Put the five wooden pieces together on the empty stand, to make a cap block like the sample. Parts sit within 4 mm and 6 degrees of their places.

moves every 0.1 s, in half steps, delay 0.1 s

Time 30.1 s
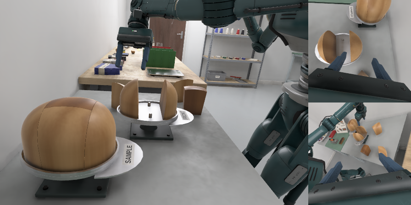C520 R577493496451556433440534572110e654515553 L480535415487586451403500526076e536489386

L497488512498536500500e498492476
L497490514498536500500e500494476
L498494516500536502505
L498494516500536502500
L496496518498536500500
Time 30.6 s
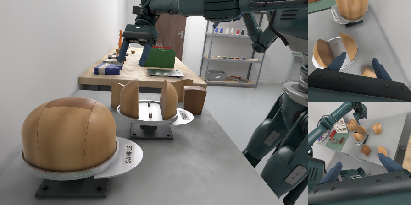C520 R577493496451556433440534572110e654515553 L479533419470585457418500557081e536487379

L496496520498536500497
L498498520500536502500
L500500520500538502500
L500502518500538502500
L498504518500536502500
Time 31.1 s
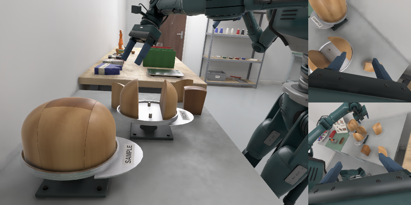C520 R577493496451556433440534572110e654515553 L479532425456584469442500582078e536486374

L498506516500536502500
L500508516500536502500
L499510514500536502504
L499514514498536500500
L499514512500536502500
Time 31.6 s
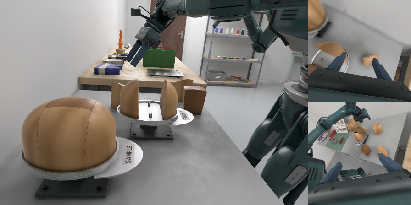C520 R577493496451556433440534572110e654515553 L478535429447583485474500596082e536487367

L499514512500536502500
L499516510500536502500
L501516510500536502500
L501516510500536502500
L501516512502538502503
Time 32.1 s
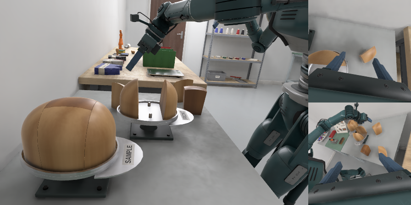C520 R577493496451556433440534572110e654515553 L478538432444583502504501600082e538489360

L501516512502536502500
L501516510500536502500
L501516512500536502496
L503514512502536502500
L503514510502536502500
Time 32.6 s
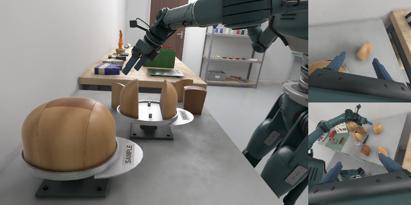C520 R577493496451556433440534572110e654515553 L478543435447582521538501592081e540490355

L503516508502536502500
L503514510502534502500e503498490
L503510508500526502500
L501506506500520502500
L500506504500514500500
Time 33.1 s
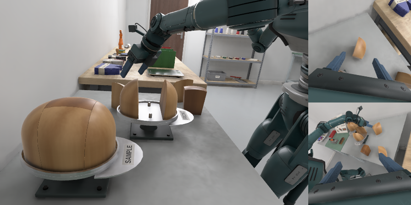C520 R577493496451556433440534572110e654515553 L479547438455581538565501576081e541491351

L500504502500508500500
L502502502502504500500
hold
L500500500500502500500
hold
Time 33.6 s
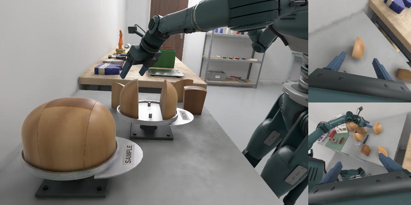C520 R577493496451556433440534572110e654515553 L479548438458581542571500571081e541491351

hold
L494512505
L489526511
L482542518498502498500
L476550522
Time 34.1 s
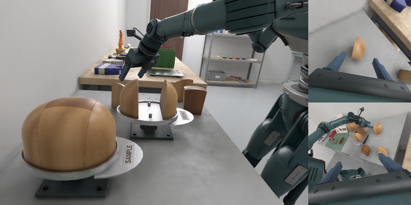C520 R577493496451556433440534572110e654515553 L478552440458581542571500570081e541492353

L474554525
L472554527500500502500
L476548524
L480538520
L483528516
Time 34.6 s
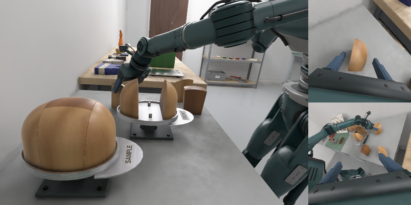C520 R577493496451556433440534572110e654515553 L471566447459581542572501569081e540500366

L489522511
L494512505
L498504500
hold
L500500500500500500460
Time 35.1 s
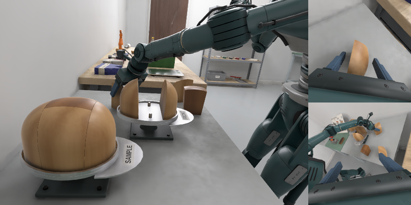C520 R577493496451556433440534572110e654515553 L469569449459581542572501569081e540502372

L500500500500500500460
L500500500500500500460
L500500500500500500460
L500500500500500500460
L500500500500500500490
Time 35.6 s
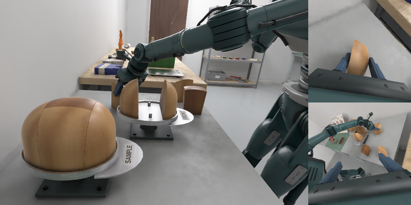C520 R577493496451556433440534572110e654515553 L469569449459581542572501569054e540502372

L500498500500500500490
L500486500500500500490
L500470500
L498444502
L500426502
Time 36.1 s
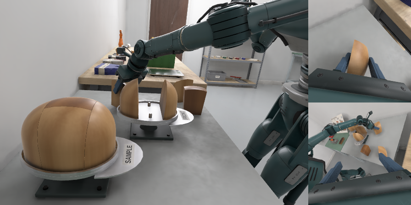C520 R577493496451556433440534572110e654515553 L469567449459581542572501569054e539501371

L500420500
L500428500
L500446500
L500462502
L500476500
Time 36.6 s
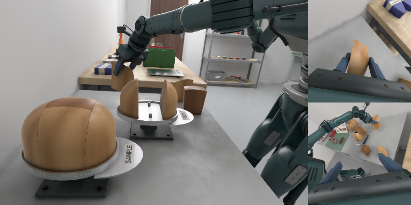C520 R577493496451556433440534572110e654515553 L469548449459581542572501569054e537493366

L500484500
L500490500e498488498
L500490500
hold
hold
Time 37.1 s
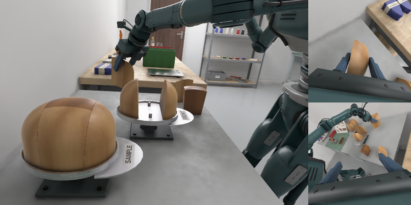C520 R577493496451556433440534572110e654515553 L469544449459581542572501569054e537490366

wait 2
L505488493500494500500
L511474487500486500500
L516456478500478500500
L521444470500472500500
L527438465500466500500
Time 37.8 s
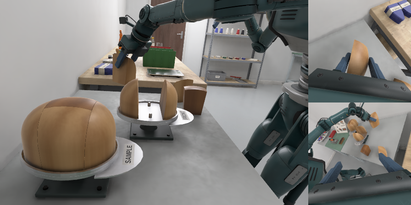C520 R577493496451556433440534572110e654515553 L471539446455581537565501576054e537487362

L530440461500464498500
L534452456500464498500
L539468450500464500500
L545482443500464500500
L550494439498462498500
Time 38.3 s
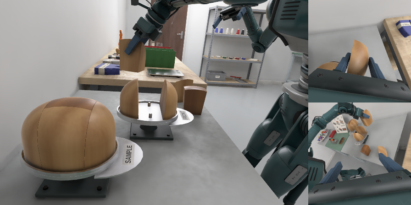C520 R577493496451556433440534572110e654515553 L478526436446581523539501592054e539480353

L552498437498462498500
L548500441500466498500
L539502450500472498500e511492473
L531502463498478498500e507494485
L522500476498486500500
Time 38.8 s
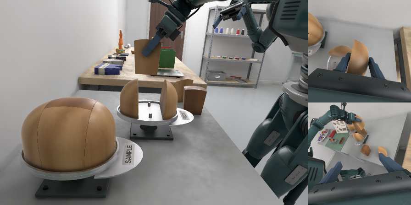C520 R577493495451556433440534572110e654515553 L492525419441581503505500600054e542479343

L513500487500492500500
L507500491500496500500
L506500495500498500500
hold
hold
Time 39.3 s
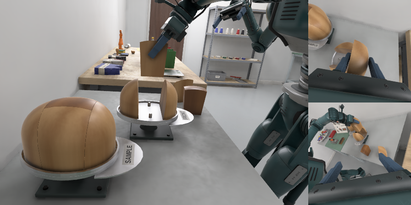C520 R577493496451556433440534572110e654515553 L495525415441581498497501600054e543479342

L500498500
hold
L500500500
L498514500
L498532500498498500500
L498548500
L500558500
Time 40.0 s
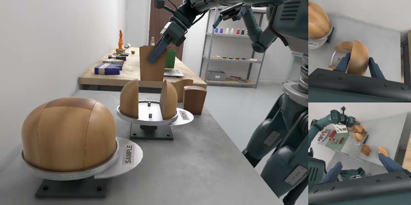C520 R577493496451556433440534572110e654515553 L495530415441581497496501600054e543481342

L500562498
L500560500
L502554500e502518502
L502546500
L502532500
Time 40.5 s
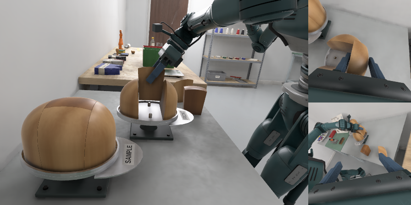C520 R577493496451556433440534572110e654515553 L495545415441581497496501600054e544488343

L502524500
L500520500
L500516500
L500508500500500498500
hold
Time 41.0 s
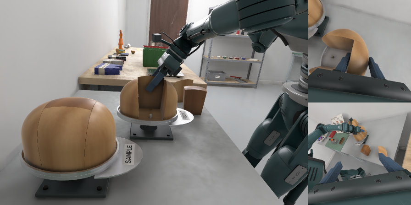C520 R577493496451556433440534572110e654515553 L495552415441581497496501600054e544491344

hold
hold
L500500500500500500518
hold
hold
hold
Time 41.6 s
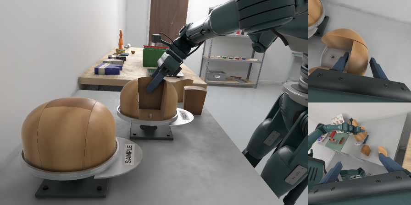C520 R577493496451556433440534572110e654515553 L495552415442581497496501600063e544491344

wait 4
L500502500
hold
hold
hold
L512486501
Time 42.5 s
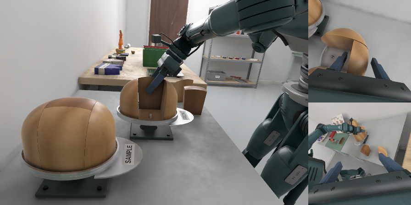C520 R577493496451556433440534572110e654515553 L495553415442581497496501600072e544491344

L524468502
L534452501
L540440502
L545436504e497470494
L543442506500504500500
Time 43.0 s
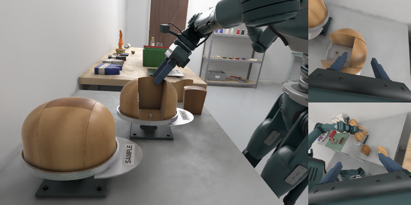C520 R577493496451556433440534572110e654515553 L502543415442581497496501600072e544488342

L531460513500510500500
L518480518500518500500
L509496527500526500500
L505506534500534500504
L506508538500538500500
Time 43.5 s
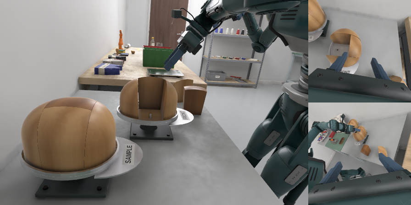C520 R577493496451556433440534572110e654515553 L509534419442581505509501600072e544484341

L505508536500536500500
L505508536502536500500
L505508536502538500500
L505506534500538500500e500492498
L507506535500536500500e498492500
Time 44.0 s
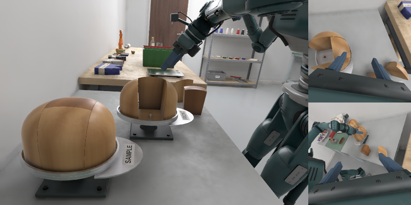C520 R577493496451556433440534572110e654515553 L511536429447581525543501590076e545485340

L508506537502536500503e498496502
L507506535502536500500
L505504534500536500496
L505504536500538500497
L507504535502538500500
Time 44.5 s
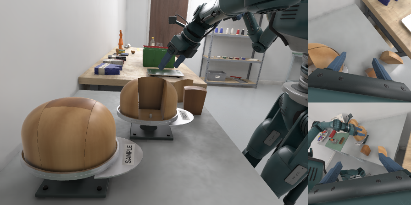C520 R577493496451556433440534572110e654515553 L512538439459581541571501570076e544483342

L507504535502536502500
L507504533502536502500
L507504533500536500500
L507504533500538500504e488492525
L507504533500538500500e488492525
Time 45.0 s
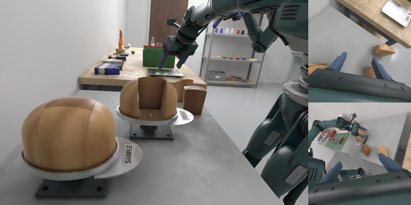C520 R577493496451556433440534572110e654515553 L514540448475581553591501542076e542483345

L507506533502536500500
L507504533502536500500
L507504531500538500500
L507506531500538502500
L507506531500538502503
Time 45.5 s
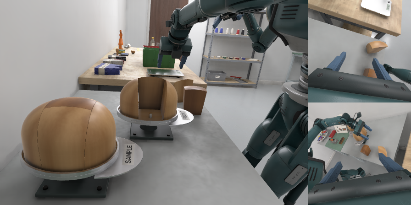C520 R577493496451556433440534572110e654515553 L517541457495581558600500507080e539483353

L507504531500538500500
L507504529500536500500
L507506529500536500497
L507506529500538502500
L509506529500536502500
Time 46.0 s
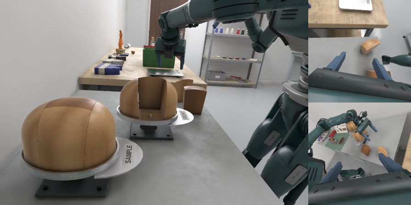C520 R577493496451556433440534572110e654515553 L519542466516581556596500473080e537488364

L507504529500536500500
L507506529500536500500
L507506527502536500500
L507506527500538500505
L508508525500538502500
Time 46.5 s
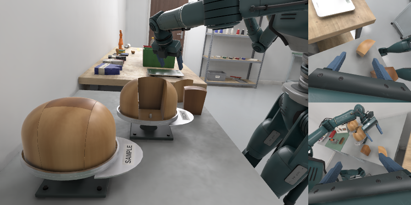C520 R577493496451556433440534572110e654515553 L521544473533581548583500444080e536491380

L510510523500536502500
L510514517500534500497
L511516513500532500500
L511516509500526500500
L509512505500520502500
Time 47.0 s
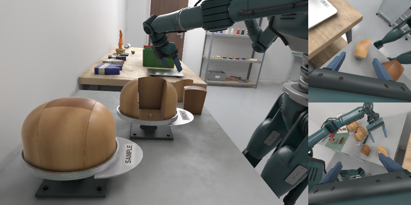C520 R577493496451556433440534572110e654515553 L524547479549581533557500418082e540492399

L506508501500512502500
L502504500500506500500
L500504500500504500500
hold
hold
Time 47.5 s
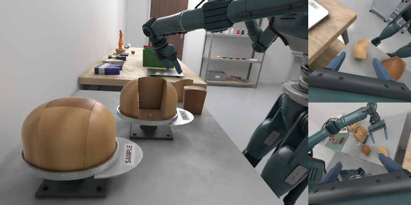C520 R577493496451556433440534572110e654515553 L525549480552581528547500412082e542493405

hold
L508510503500502500500
L517522506498502500500
L527538511498504500500
L531548513
L534554515
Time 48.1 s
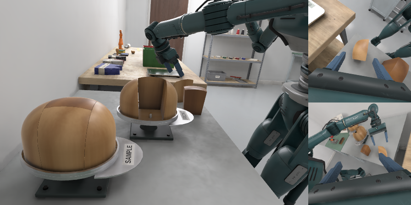C520 R577493496451556433440534572110e654515553 L528553481552581526545500411082e543495407

L534554517
L530546515
L523538514
L519530510
L515522507
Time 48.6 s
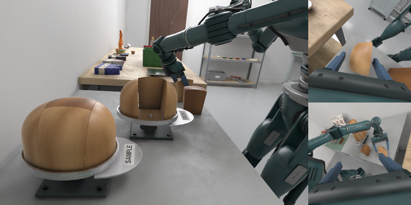C520 R577493496451556433440534572110e654515553 L537566485552581526545500411082e547502409

L506512503
hold
L500500500
L500500500500500500460
L500500500500500500460
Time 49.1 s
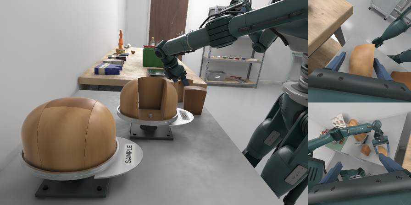C520 R577493496451556433440534572110e654515553 L539569486552581526545500411082e548503410

L500500500500500500460
L500500500500500500460
L500500500500500500460
L500500500500500500490
L500496500500500500490
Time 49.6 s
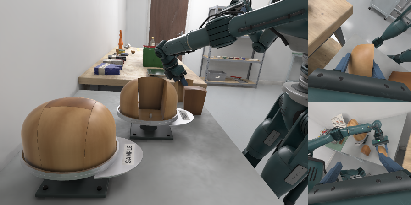C520 R577493496451556433440534572110e654515553 L539569486552581526545500411054e548503410

L500486500500500500490
L500470500
L500446500
L500426500
L498422500
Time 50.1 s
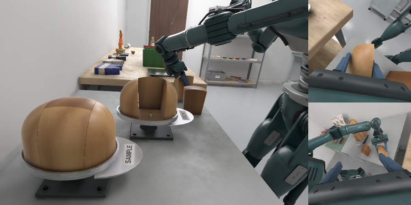C520 R577493496451556433440534572110e654515553 L539565486552581526545500411054e546501408

L500428500
L500446500
L500460500
L500474500
L500484500
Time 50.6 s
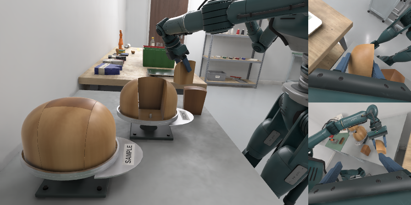C520 R577493496451556433440534572110e654515553 L538547486552581526545500411054e542493404

L500490500
L500492500
hold
hold
hold
